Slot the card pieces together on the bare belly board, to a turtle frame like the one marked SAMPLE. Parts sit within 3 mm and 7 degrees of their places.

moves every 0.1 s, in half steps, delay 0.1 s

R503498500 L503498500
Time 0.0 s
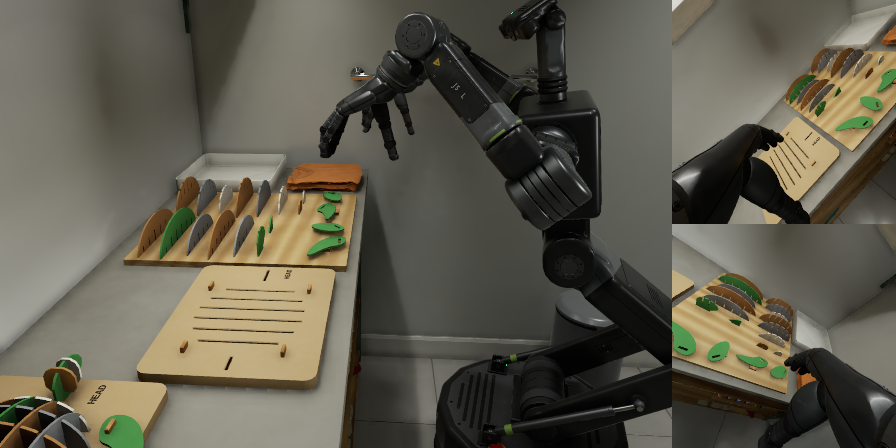C522 R532576600500600500405500532096t515488623i521606624m504606625r487607622l472604602e582535667 L510562490500600500595500468096t515512623i521394624m504394625r487393622l472396602e578565447

B501502501
B502507504
B503514507
B505522511
R500498497 L500498497 B508529515
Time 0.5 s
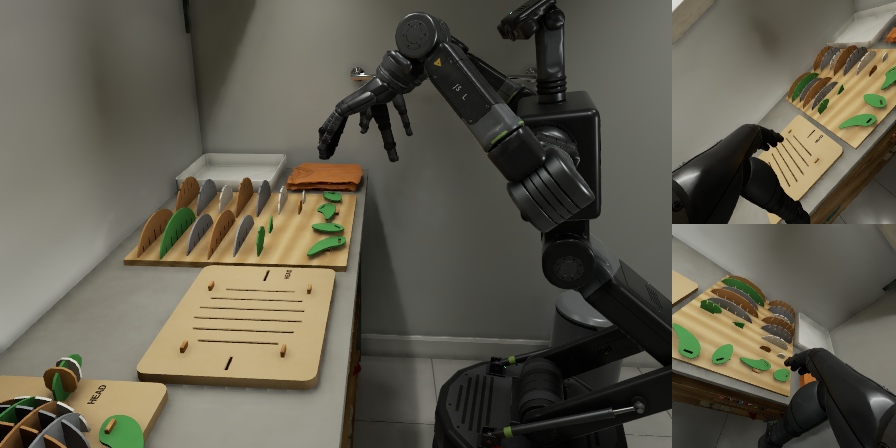C522 R530576595500600500405500531096t515488623i521606624m504606625r487607622l472604602e579535663 L509561485500600500595500469096t515512623i521394624m504394625r487393622l472396602e578565443

B509535518
B510541521
B511546524
B513551527
B514556529
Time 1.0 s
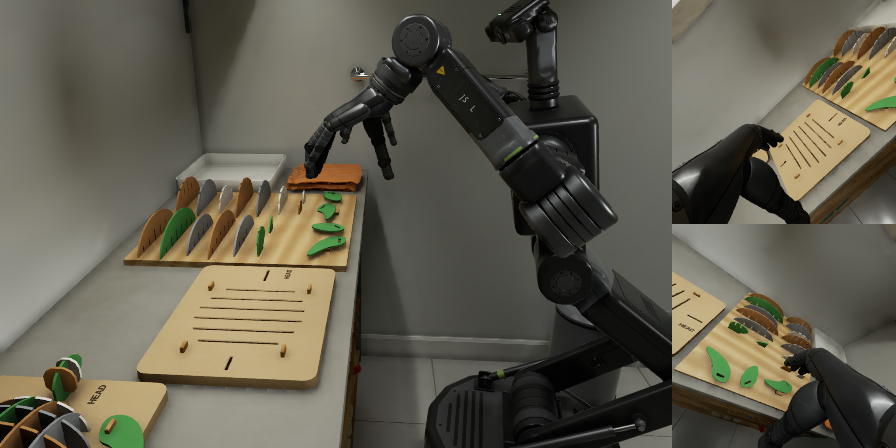C522 R515576564500600500403500522096t515488623i521606624m504606625r487607622l472604602e557535635 L504561453500600500597500477096t515512623i521394624m504394625r487393622l472396602e576565416

B514558530
B514561532
B515563533
B515564533
B515565533
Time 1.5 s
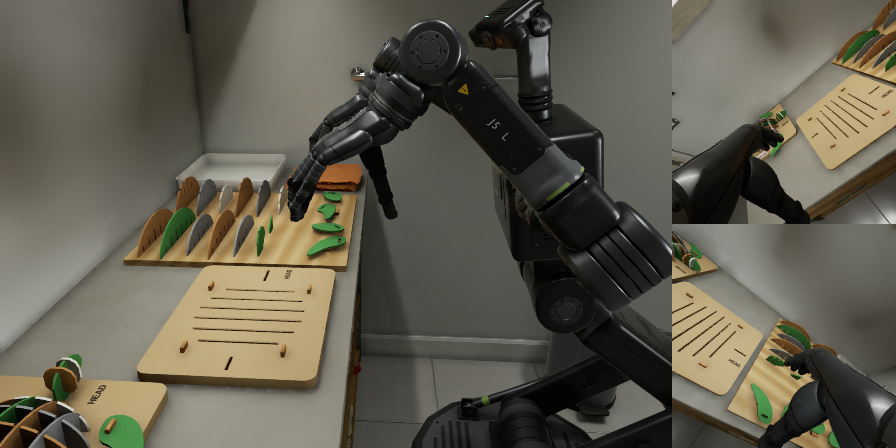C522 R500576521500600500401500511096t515488623i521606624m504606625r487607622l472604602e533535597 L502561409500600500599500489096t515512623i521394624m504394625r487393622l472396602e578565381

B515563532
B515561532
B514558530
B513555529
L504496505 B513552527
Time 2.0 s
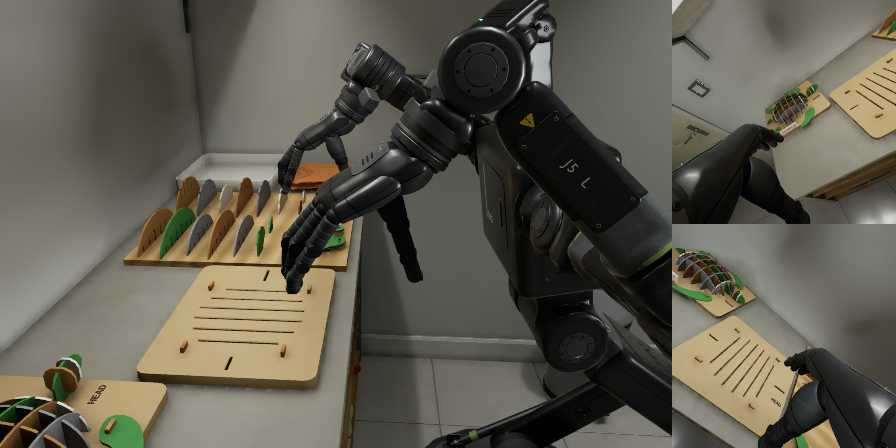C522 R490576480500600500400500500096t515488623i521606624m504606625r487607622l472604602e517535564 L504562370500600500600500500096t515512623i521394624m504394625r487393622l472396602e582565353

B512547524
B510542521
B509535518
B507529515
B506522512
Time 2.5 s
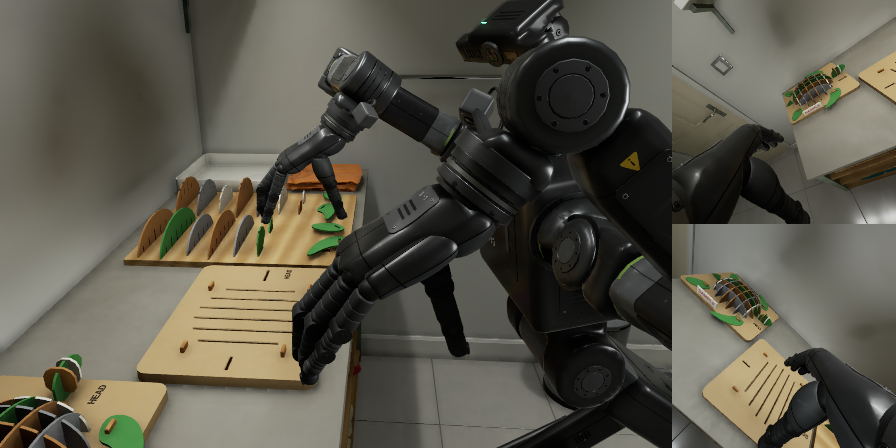C522 R486576449500600500400500492096t515488623i521606624m504606625r487607622l472604602e506535533 L509562339500600500600500508096t515512623i521394624m504394625r487393622l472396602e588565328

B504514508
B502507504
hold
hold
hold
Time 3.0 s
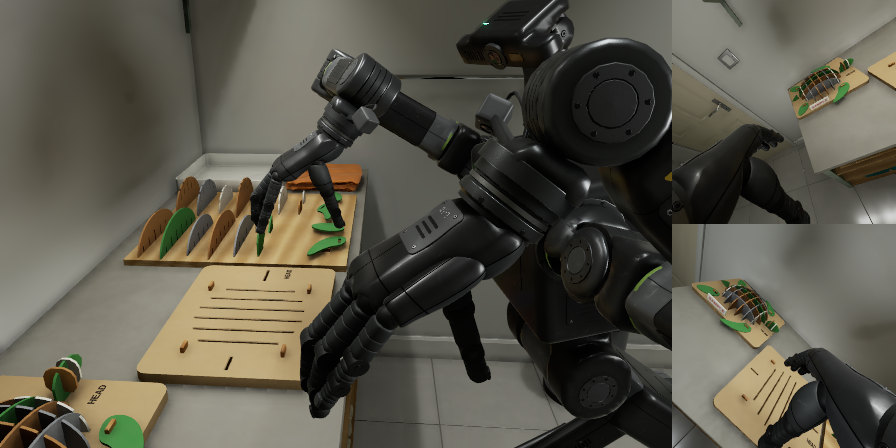C522 R485576442500600500400500490096t515488623i521606624m504606625r487607622l472604602e503535524 L511561333500600500600500510096t515512623i521394624m504394625r487393622l472396602e591564321

hold
hold
R501498502m500498500
Ri498500500m500481499r500489501l500498501
Ri496500500m500456485r500458494l502476507
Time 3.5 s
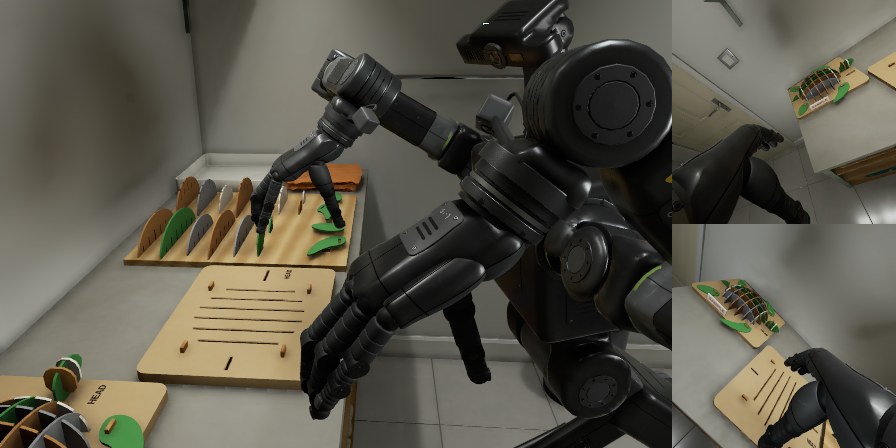C522 R485576441500600500400500490096t515488623i521606624m504605625r487606622l472604602e503535523 L510562332500600500600500510096t515512623i521394624m504394625r487393622l472396602e591565321

Ri495500500m502445462r502436467l506446496
Rm502458456r503449447l507439468
Ri498500500m502482468r502476456l504462454
Rl502488463
Rm500499494l500500483
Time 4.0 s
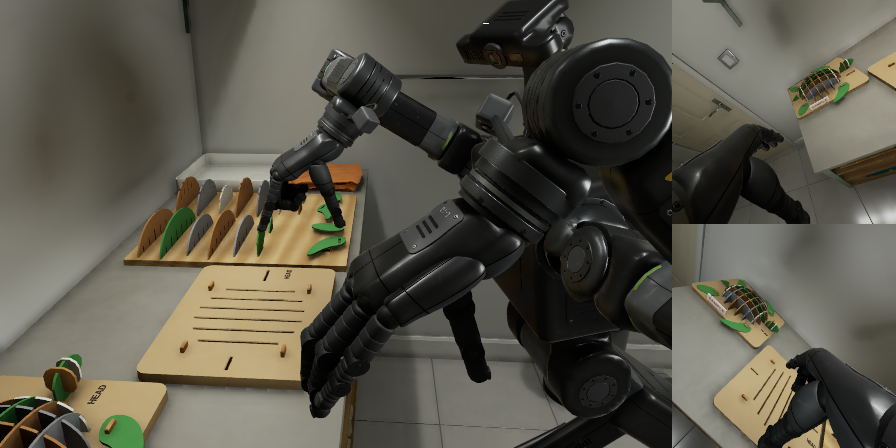C522 R485576442500600500400500490071t515488623i516604624m506544580r490540572l478538570e503535523 L510562333500600500600500510096t515512623i521394624m504394625r487393622l472396602e591565321

Rm500500496r500501495l501500494
Rr500500498
R504500502499500498500r500500498
R508502501498500497500r500500499
R512504499497502492500e502496499
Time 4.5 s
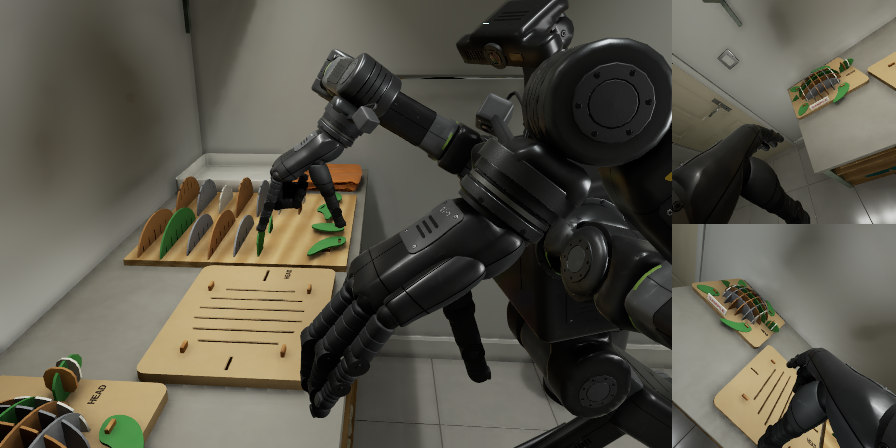C522 R486576441501600500400501490072t515488623i516605624m506544575r490540567l479539559e502535523 L510562333500600500600500510096t515512623i521394624m504394625r487393622l472396602e591565321

R514506499495502489500e504494502
R519508499495504486500e504494505
R524512499493504483500e503496500
R528514497492506479500e504494502
R532514496491508477500e504494505
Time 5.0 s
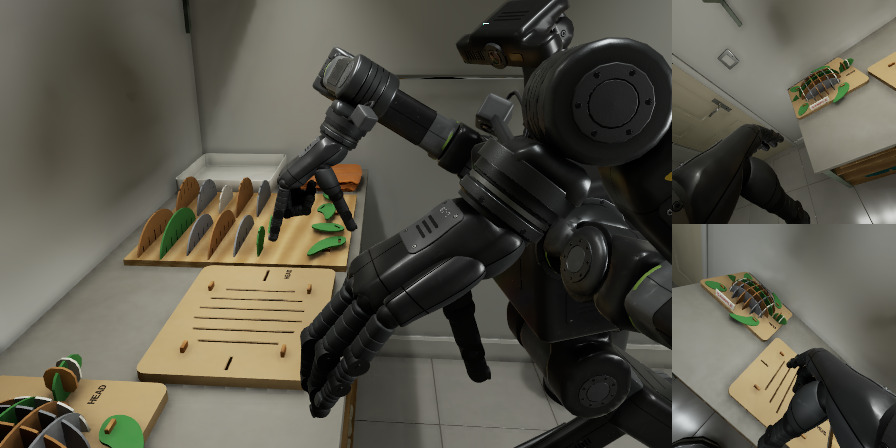C522 R491579440514599494401514493072t515488623i516605624m506544575r490540567l479539559e503534524 L511562333500600500600500510096t515512623i521394624m504394625r487393622l472396602e591565321

R536514496488508474500e504496505
R541510495487510469500e505494506
R545510494487514465500e505494506
R548506492486516463500e508490507
R552504489484518462500e507492510
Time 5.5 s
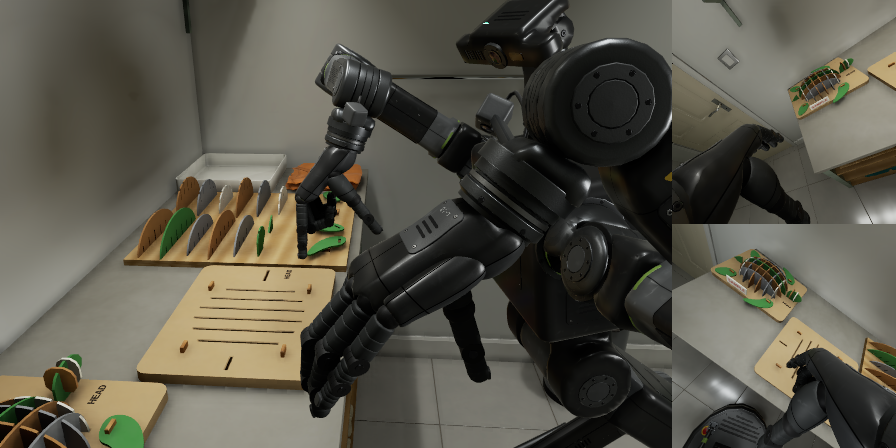C522 R501582438535592483407536499072t515488623i516605624m506544575r490540567l479539559e504533526 L510562333500600500600500510096t515512623i521394624m504394625r487393622l472396602e591565321

R553500488484522457500e507492510
R555494487483526453500e507492510
R555488484483530450500e508490511
R556480481484532447500e508492511
R551472478484536445500e509490513
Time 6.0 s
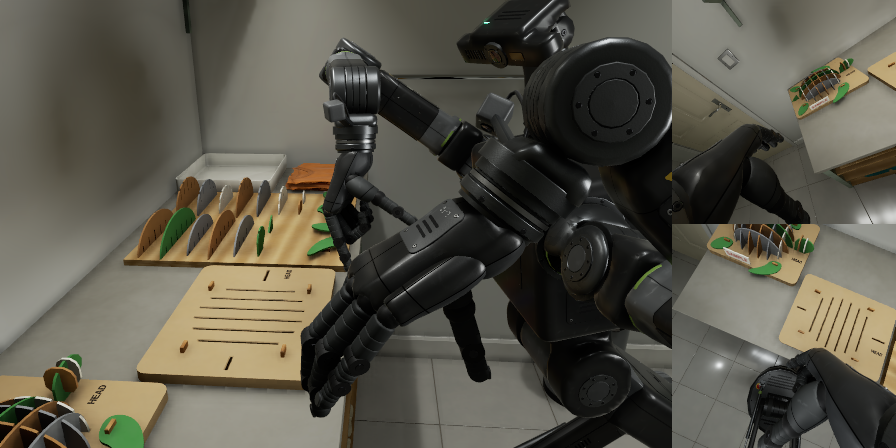C522 R517580433563566458432572511072t515488623i516606624m506544575r490540567l479539559e507530530 L511562333500600500600500510096t515512623i521394624m504394625r487393622l472396602e591565321

R547464476485540442500e511490515
R538456474485544439500e511490515
R531450472485548436500e512490516
R520442470486552433500e511492515
R509436468486554431500e512492516
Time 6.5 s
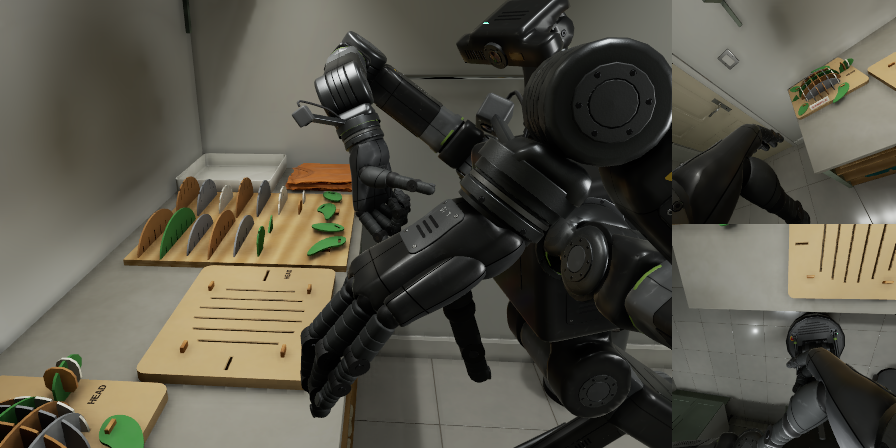C522 R525569425566529430477596518072t515488623i516606624m506544575r490540567l479539559e509528533 L511562333500600500600500510096t515512623i521394624m504394625r487393622l472396602e591565321

R495432469488558427500e513492518
R479430471489560424500e513492518
R464432474491562420500e513492518
R450434480492562419500e513492518
R436438487494564418500e514492519
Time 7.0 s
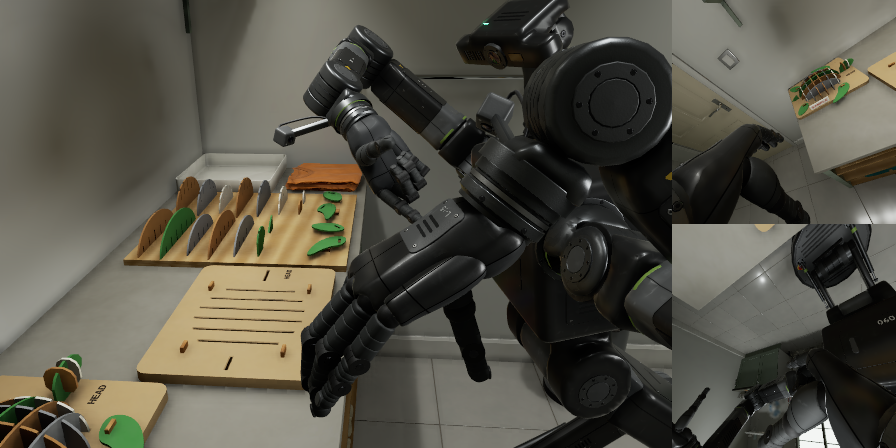C522 R518550416521488403552585501072t515488623i516606624m506544575r490540567l479539559e513525538 L511562333500600500600500510096t515512623i521394624m504394625r487393622l472396602e591565321

R424444494494564415500e514492519
R414454504493564413500e515492521
R405464513494566410500e515494521
R399476522492566409500e517494520
R399490532494566410500e517494520
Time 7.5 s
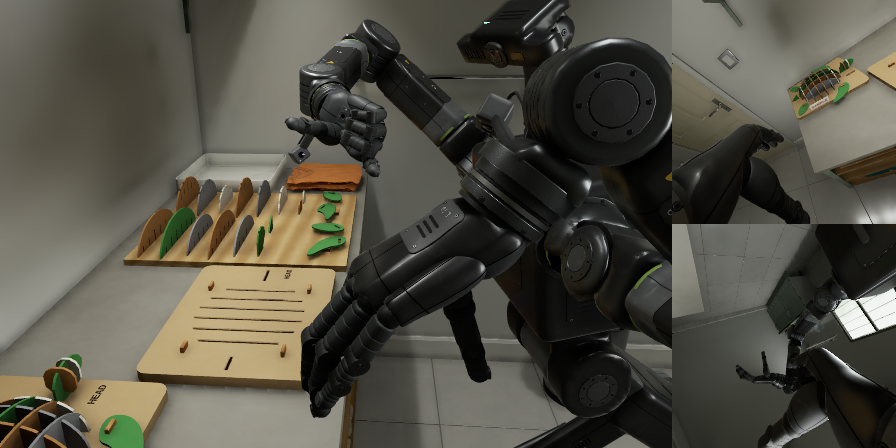C522 R496540416463491408585536462072t515488623i516606624m506544575r490540567l479539559e517523542 L511562333500600500600500510096t515512623i521394624m504394625r487393622l472396602e591565321

R398502543493566413500e517494520
R400514556494566415500e517496523
R402530572495568419500e517500527
R404542593499570424500
R409554619507572435500e520510545
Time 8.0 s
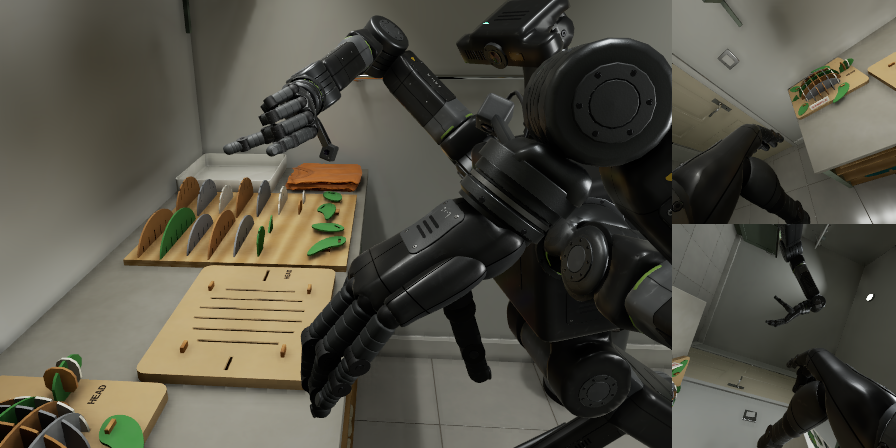C522 R469545429425531441554478419072t515488623i516606624m506544575r490540567l479539559e521522547 L511562333500600500600500510096t515512623i521394624m504394625r487393622l472396602e591565321

R416556646518570450500e520524557
R427556668530560466500e520536567
R441550683539546482500e525542571
R452544694548534492500e530550575
R464544700555524497500e533558575
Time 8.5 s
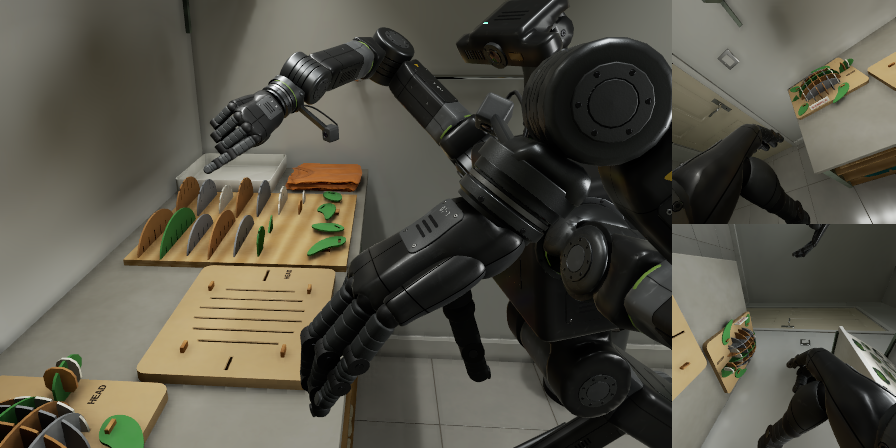C522 R450560469423563492500487401072t515488623i516606624m506544575r490540567l479539559e527528561 L510561333500600500600500510096t515512623i521394624m504394625r487393622l472396602e591565321

R476544704556516496500e535566574
R490544703553512491500e538568569
R504548705548510484500e543572565
R520552699538510477500e545574558
R530552696524516472500e545576551
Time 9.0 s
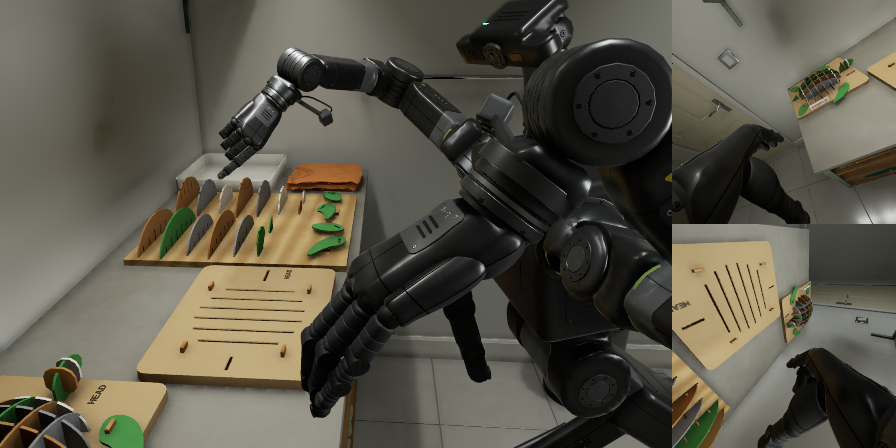C522 R447573520429565528489529405072t515488623i516606624m506544575r490540567l479539559e536544579 L511562333500600500600500510096t515512623i521394624m504394625r487393622l472396602e591565321

R542552695507528465500e550582548
R549548688490544463500e548576539
R553542670478554464500e544564530 L501498502
R553532647472560469500e539552523
R552524625468562474500e539542519
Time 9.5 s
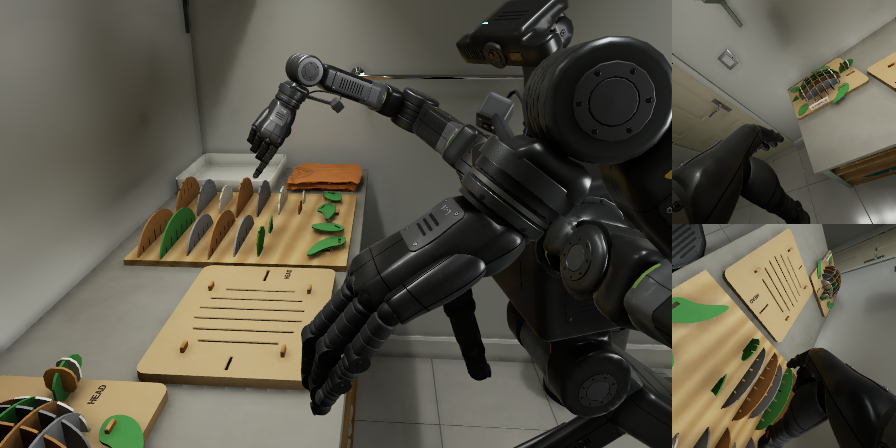C522 R459586565463583540470530410072t515488623i516606624m506544575r490540567l479539559e548563590 L511561333500600500600500510096t515512623i521394624m504394625r487393622l472396602e591565321

R553520610468564476500e538532514
R552516598469560478500e535524511
R554512590473556480500e534520510
R554508580474550482500e532516509
R554506570478546484500
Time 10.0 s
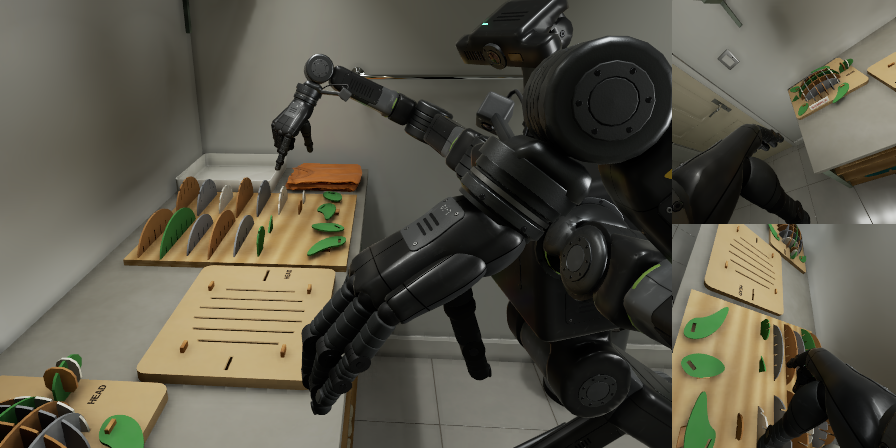C522 R474591589498597526433518428072t515488623i516606624m506544575r490540567l479539559e557571594 L511561333500600500600500510096t515512623i521394624m504394625r487393622l472396602e591565321

R553504563479544485500
R549502553482540486500
R543500545483534487500
R538498539487528489500e518504501
R535498534488524491500e517502503
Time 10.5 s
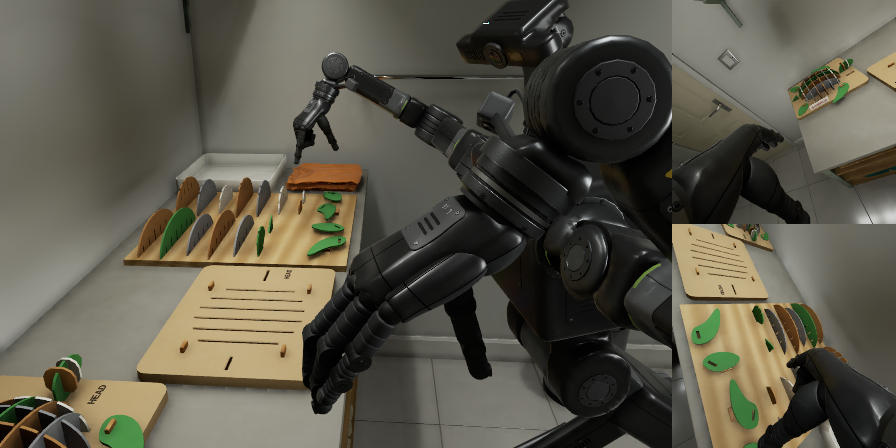C522 R488592603516599505413516454072t515488623i516606624m506544575r490540567l479539559e564575595 L511561333500600500600500510096t515512623i521394624m504394625r487393622l472396602e591565321

R530498527491520494500e514502502
R524500519494516495500
R515498514495512496500
R508496507
R504498502499502498500
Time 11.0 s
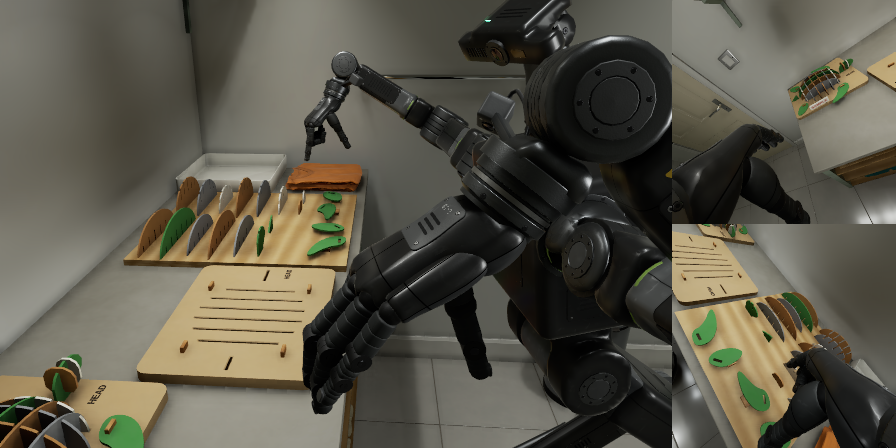C522 R493592608520598496408517464072t515488623i516606624m506544575r490540567l479539559e567575595 L511561333500600500600500510096t515512623i521394624m504394625r487393622l472396602e591565321

hold
hold
R499498498
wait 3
R499496498
hold
hold
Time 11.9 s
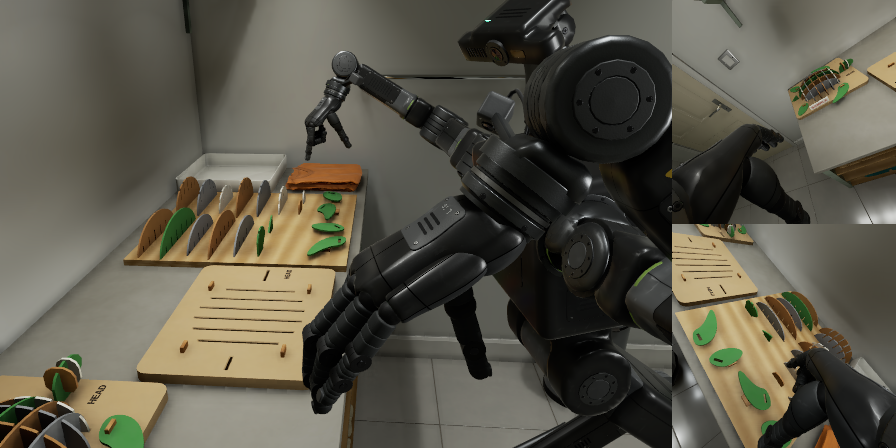C522 R493592608520598497408518464072t515488623i516606624m506544575r490540567l479539559e567575595 L511561333500600500600500510096t515512623i521394624m504394625r487393622l472396602e591565321

hold
R487518502t500505501i500496501
R474540505t500510501i500490501
R469566505t500512501
R476582505500502500500t500506500i500493500
R496590501t500505500i500495500
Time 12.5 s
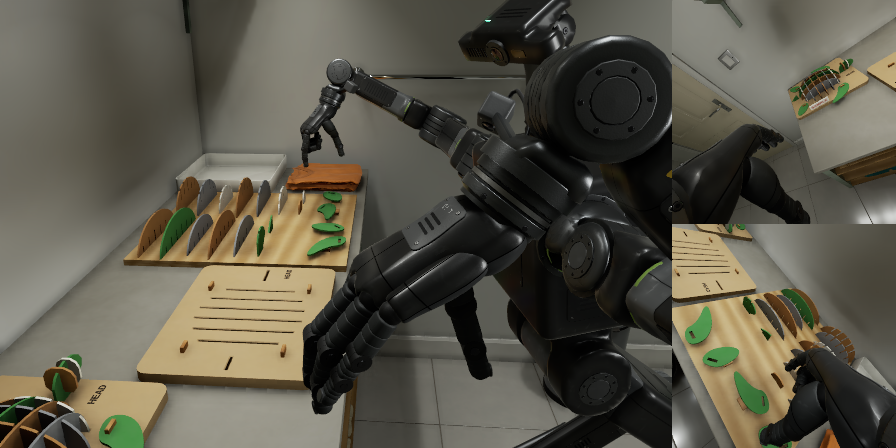C522 R489598609521598497409518464058t515497624i516596625m506544575r490540567l479539559e566575595 L511561333500600500600500510096t515512623i521394624m504394625r487393622l472396602e591565321

R518586497t500505501i500493501m500500499r500500499
R530570493t500503500i500498500
R530548493t500501500
R518524494
hold
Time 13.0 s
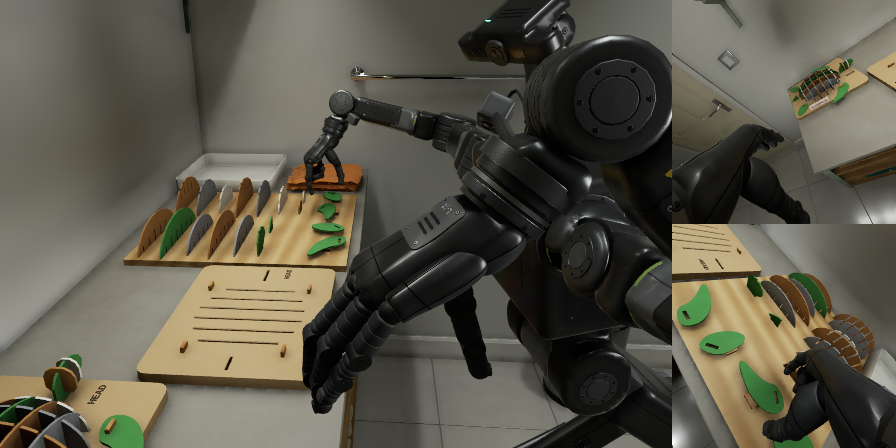C522 R492617608521598496408518465049t515503625i516591625m506544574r490540566l479539559e574578595 L511561333500600500600500510096t515512623i521394624m504394625r487393622l472396602e591565321

hold
hold
Rm500500501
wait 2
R499508498t500503498i500494493
R498516497498500501500t500507492
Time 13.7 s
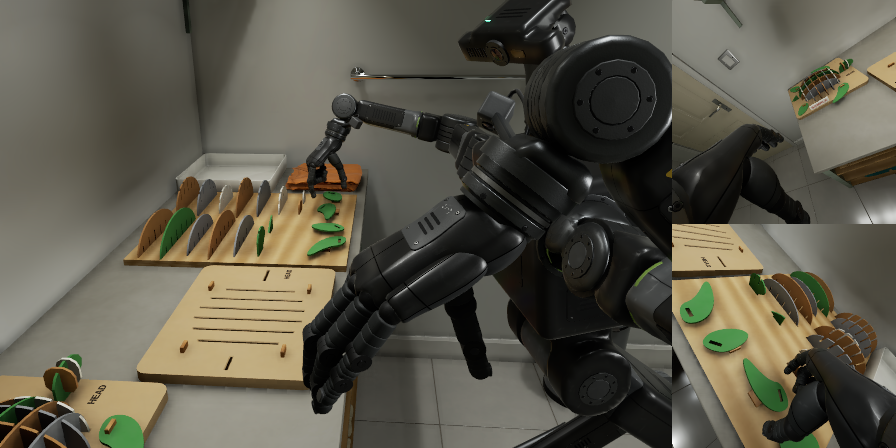C522 R493619608520598496408518465050t515503624i516591625m506544575r490540566l479539559e576579595 L511561333500600500600500510096t515512623i521394624m504394625r487393622l472396602e591565321

R498524497498498504500t500505492i500495492
R499524498i499496492
R499522498t500504492i500496493e503508498
R498524497500500503500t500504498i500497500m500500499e503510498
R498538497t499502496i500499498
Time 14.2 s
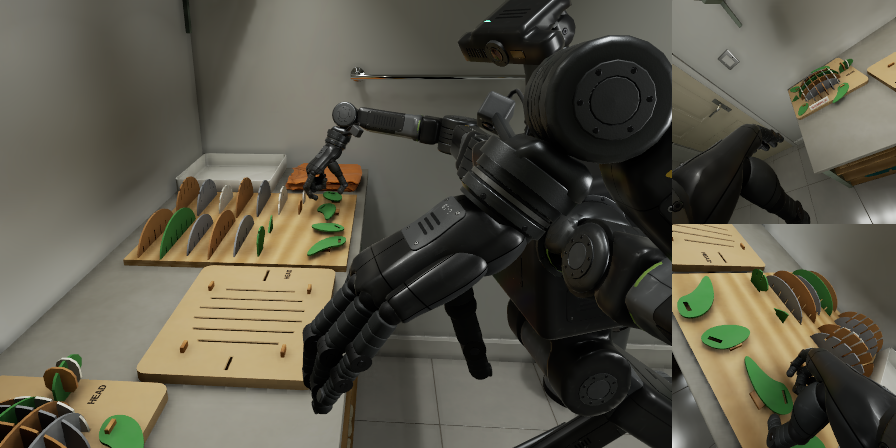C522 R493624607519598496408516464036t516511614i515581612m506544575r490540566l479539559e576579595 L511561333500600500600500510096t515512623i521394624m504394625r487393622l472396602e591565321

R499550498t500501498i500500499
R502548499t500500498
R500532500t500500498
R500514500t500500499
hold
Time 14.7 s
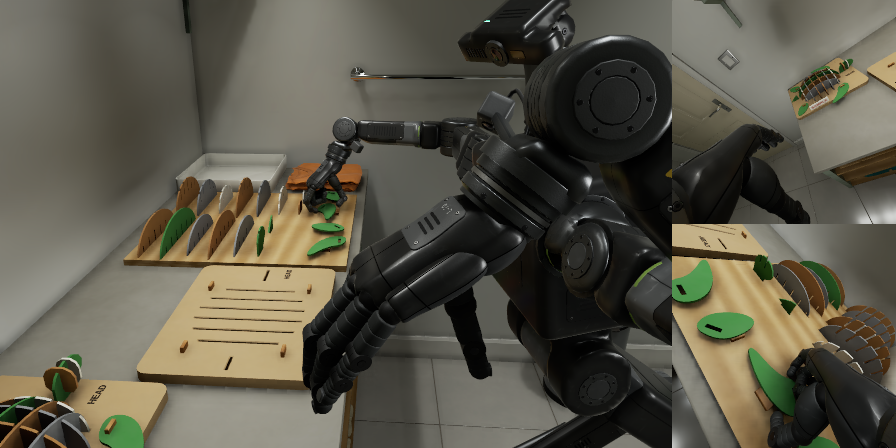C522 R492634607517598495408515464034t515513611i516580611m506544574r490540566l479539559e577580595 L511561333500600500600500510096t515512623i521394624m504394625r487393622l472396602e591565321

R500502500500500500500
hold
Ri499501501
Rt501505496i501496497
R500504500
R500506500i501496497
R499504498i500501499
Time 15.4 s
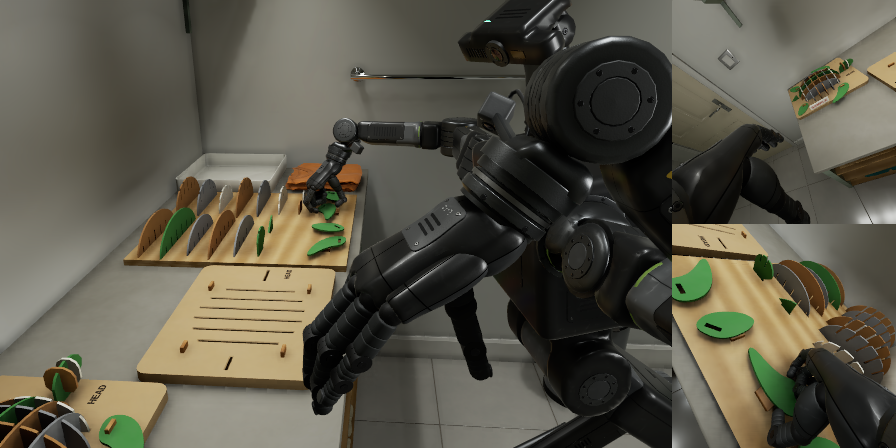C522 R492635607517598495408514464028t516517607i516577608m506544574r490540566l479539559e577580595 L511561333500600500600500510096t515512623i521394624m504394625r487393622l472396602e591565321

Rt500502500i500499499
Rt500503499i500497499m500500497r500500497l500500498
Rt500503500l501500497
R500500500t500504499i500495500m500500497r500500497
Rm500500497r500500497l501501497
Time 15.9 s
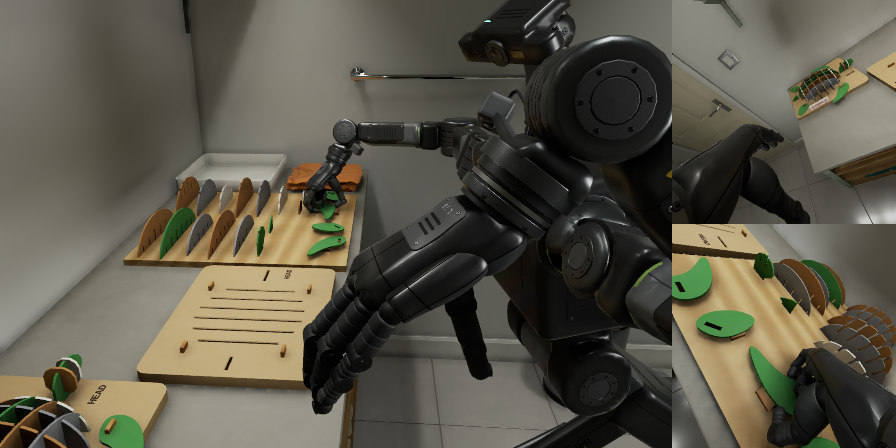C522 R492635607517598495408514464027t516518607i516577607m506544572r490540564l479539558e577580595 L511561333500600500600500510096t515512623i521394624m504394625r487393622l472396602e591565321

Rm500500497r500500497
Rm500500497r500500497l500500498
Rm500500497r500500497l500500498
hold
Rm500500497r500501498l500501499
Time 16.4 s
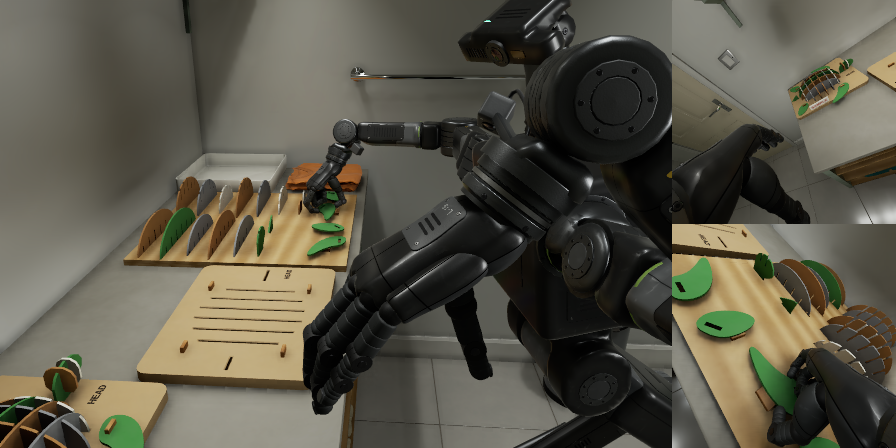C522 R492635607517598495408514464027t516518606i516576608m506544567r490539560l479539554e577580595 L511561333500600500600500510096t515512623i521394624m504394625r487393622l472396602e591565321

hold
R500496500
R500472500r500502499l500501499
R498446494
R498436467500496503500
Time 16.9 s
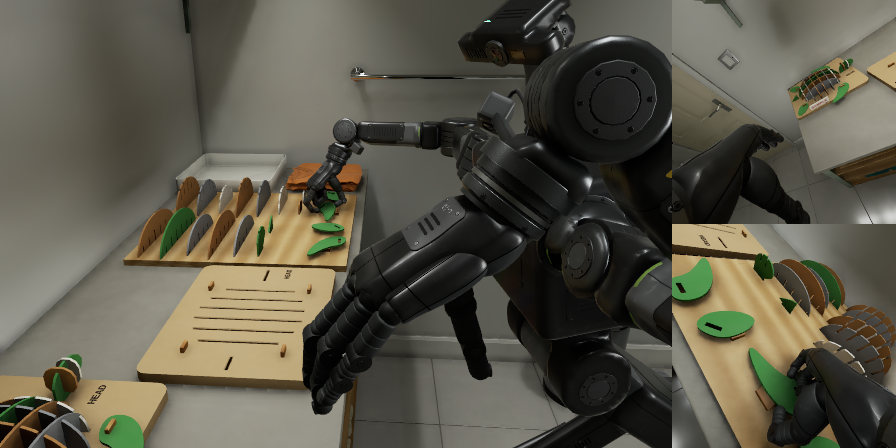C522 R493634607517598495408514464027t516519606i516577608m506544564r490541558l479541553e577580595 L511561333500600500600500510096t515512623i521394624m504394625r487393622l472396602e591565321

R499446434500492503500
R497466405499488506500e519510496
R498484390499488506500e518514497
R497496381498488507500e518514497
R498498380499488506500
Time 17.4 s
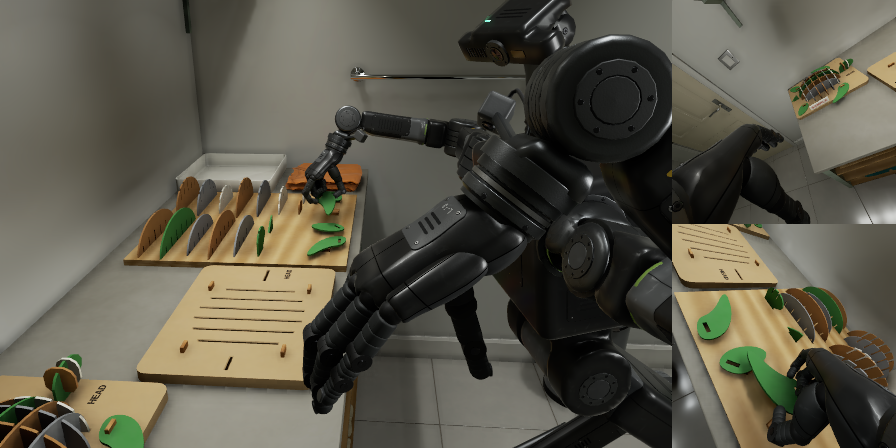C522 R492623591514599496410511457027t516519606i516577608m506544564r490542558l478541552e581582595 L511561333500600500600500510096t515512623i521394624m504394625r487393622l472396602e591565321

R497498381498486507500
R497498381498486507500
R498498380498486507500
R500498381499486506500
R498498380498486507500e467492499
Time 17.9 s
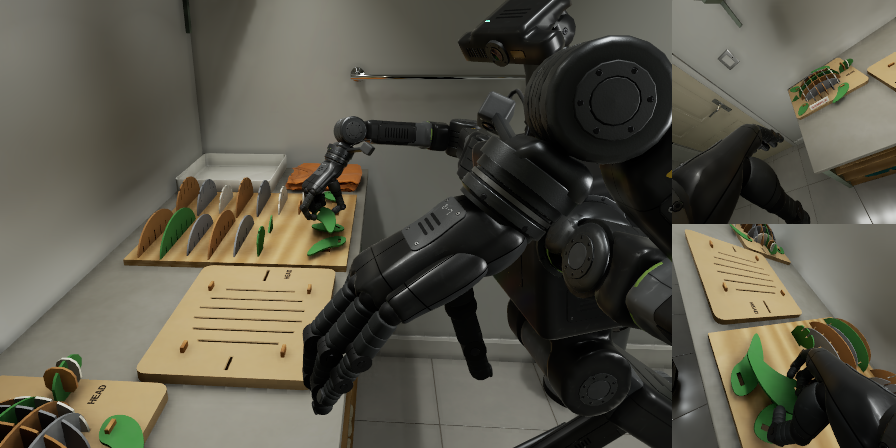C522 R492623558509600497416506446027t516519606i516577608m506544564r490542558l478541552e580581595 L511561333500600500600500510096t515512623i521394624m504394625r487393622l472396602e591565321

R497498381498488507500e457490502
R497496381498488507500e446484500
R497498381498486507500
R498498382499486508500
R500498381499486508500
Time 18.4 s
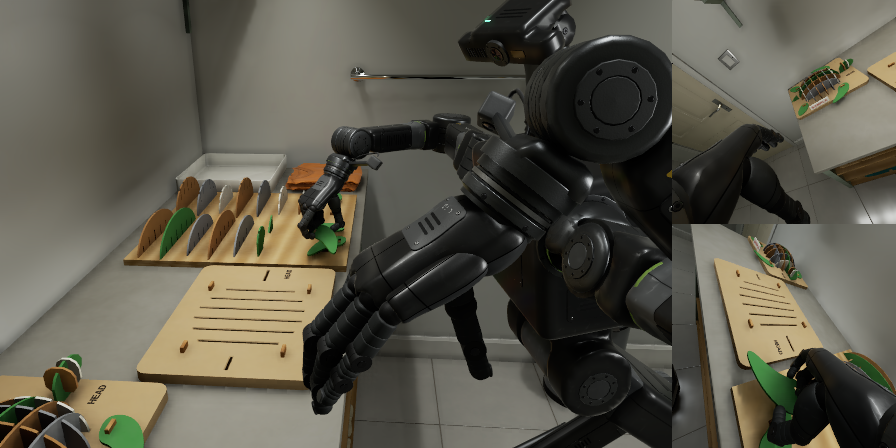C522 R491622531504600497421501438027t516519606i516577608m506544564r490542558l478541552e569577595 L511561333500600500600500510096t515512623i521394624m504394625r487393622l472396602e591565321

R498498380499486508500
R498498382499488506500
R499498387499488506500e391462466
R497502395498488507500e400466462
R498518427
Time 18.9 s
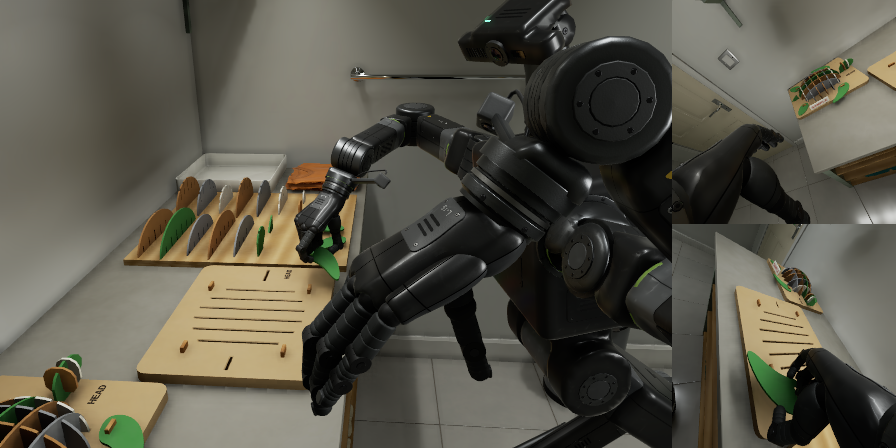C522 R491622499498600497430496429027t516519606i516577608m506544564r490542558l478541552e540568588 L511562333500600500600500510096t515512623i521394624m504394625r487393622l472396602e591565321

R502532462497496502500
R502526489498498501500
Rt499503500i501495498
hold
hold
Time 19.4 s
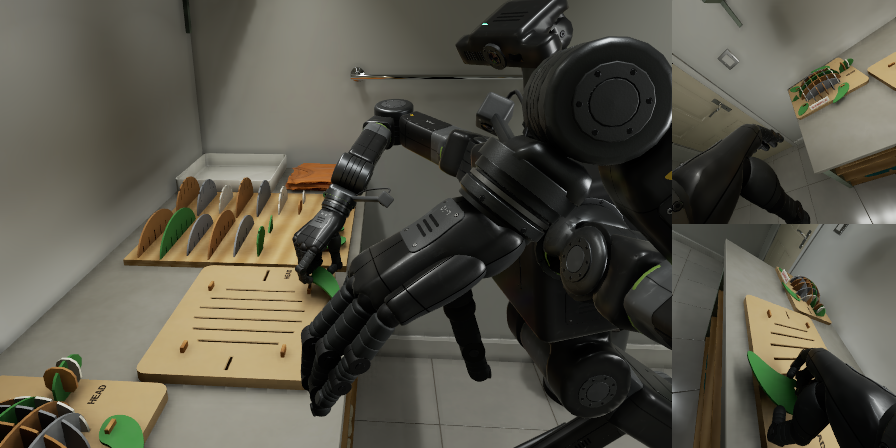C522 R490627491496600496432494427027t516519606i516577608m506544564r490542558l478541552e534568585 L511561333500600500600500510096t515512623i521394624m504394625r487393622l472396602e591565321

hold
hold
hold
R501500504
hold
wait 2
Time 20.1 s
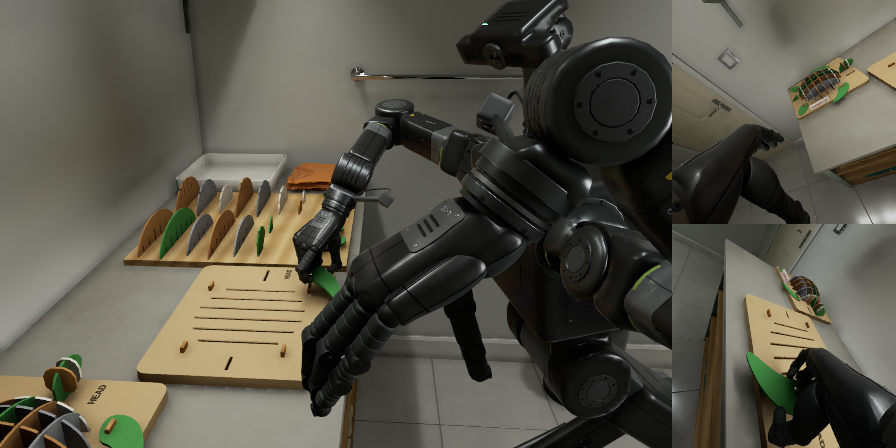C522 R490627492496600496432494427027t515518607i516576607m506544564r490542558l478541552e535569586 L511562333500600500600500510096t515512623i521394624m504394625r487393622l472396602e591565321

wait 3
R499504498498500497500
R498510497495502494500
R498514497492502493500
R498514494492502493500
R496512495491500492500
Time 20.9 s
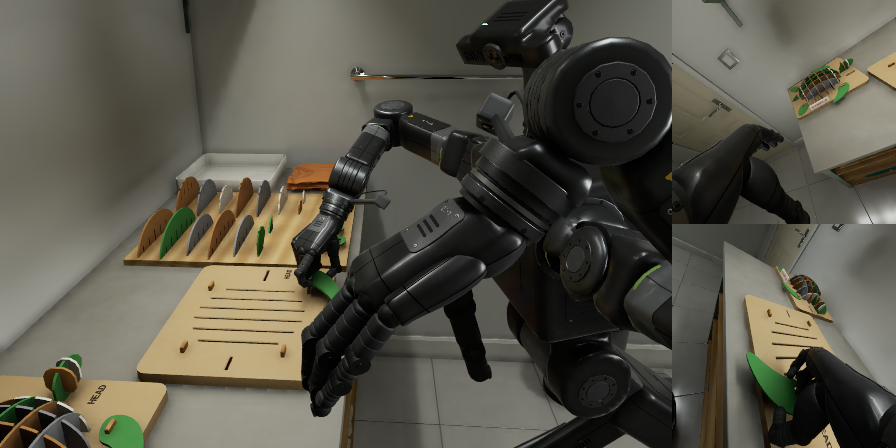C522 R490630491501600492431495428027t515518607i516576607m506544564r490542558l478541552e534570585 L511562333500600500600500510096t515512623i521394624m504394625r487393622l472396602e591565321

R498512494491500492500
hold
R500502500
hold
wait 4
R501504502
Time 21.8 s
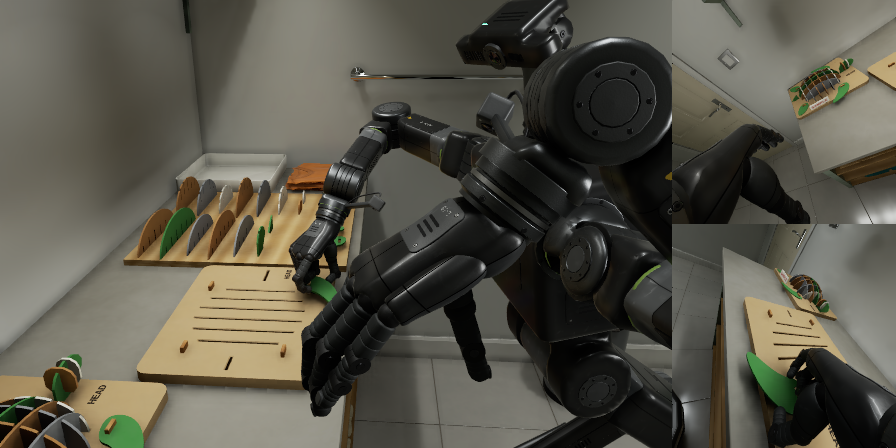C522 R490631490504599488431494428027t515518607i516576607m506544564r490542558l478541552e534570585 L511562333500600500600500510096t515512623i521394624m504394625r487393622l472396602e591565321

R501508502500500497500
R501512502
R501512502
R501508502
R501504502
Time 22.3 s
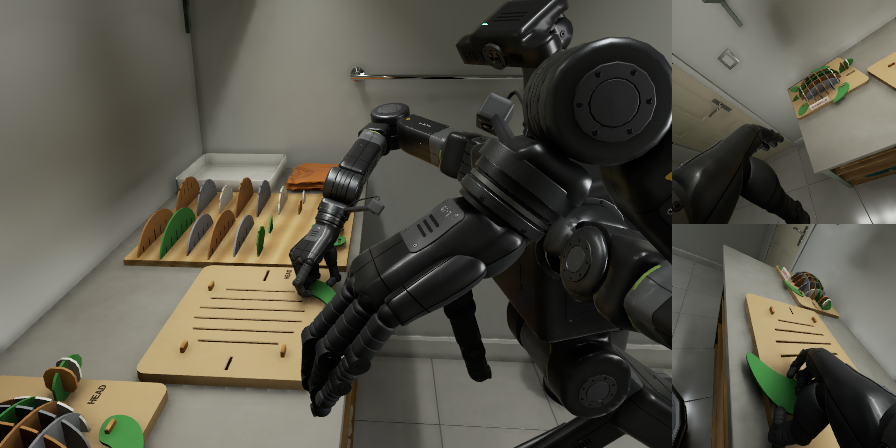C522 R490634490506599488431496428027t515518607i516576607m506544564r490542558l478541552e533571585 L511562333500600500600500510096t515512623i521394624m504394625r487393622l472396602e591565321

R501502502
hold
Rt501504499i500496499
hold
hold
